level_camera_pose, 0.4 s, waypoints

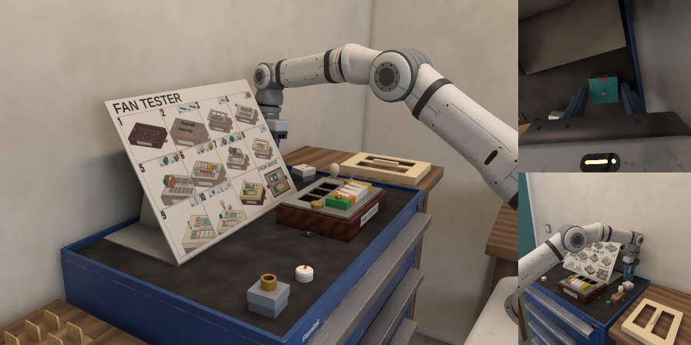R 11 348 1169, -8 99 -9, -73 0 68, 54. Camera 389, 0 30 95, 100 -1 0
R503587542492599491427500568054

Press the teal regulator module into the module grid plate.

R503587542492599491427500568037
